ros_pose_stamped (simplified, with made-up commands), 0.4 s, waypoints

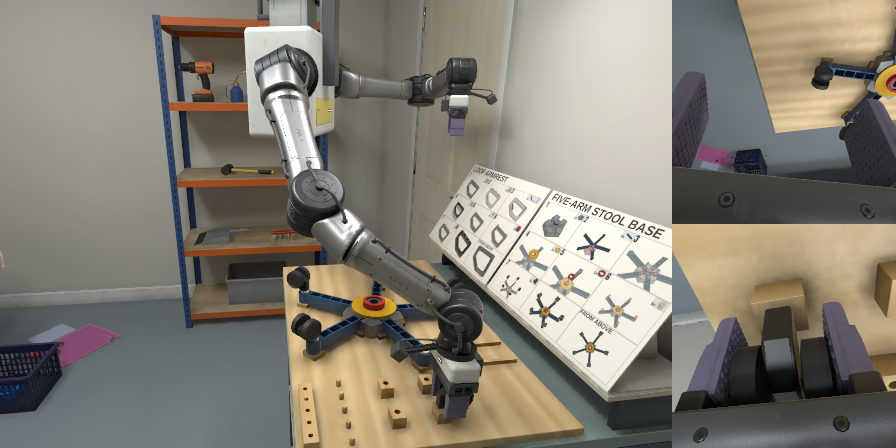R 449 -554 877, -4 -1 -100, -33 94 0, 50. L 470 130 1311, 0 0 -100, 0 -100 0, 94. Base. Camera 368 -1220 1406, -19 94 -29, 98 20 1
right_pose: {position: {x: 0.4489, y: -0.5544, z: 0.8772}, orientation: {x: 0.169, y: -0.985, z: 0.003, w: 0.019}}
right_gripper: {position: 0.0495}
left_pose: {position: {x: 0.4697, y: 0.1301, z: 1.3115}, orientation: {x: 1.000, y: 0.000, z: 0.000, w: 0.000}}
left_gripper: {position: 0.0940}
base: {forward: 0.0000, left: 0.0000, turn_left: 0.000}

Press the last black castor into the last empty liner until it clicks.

right_pose: {position: {x: 0.4497, y: -0.5544, z: 0.8951}, orientation: {x: 0.169, y: -0.985, z: 0.003, w: 0.019}}
right_gripper: {position: 0.0397}
left_pose: {position: {x: 0.4698, y: 0.1303, z: 1.3116}, orientation: {x: 1.000, y: 0.000, z: 0.000, w: 0.000}}
base: {forward: 0.0000, left: 0.0001, turn_left: 0.000}
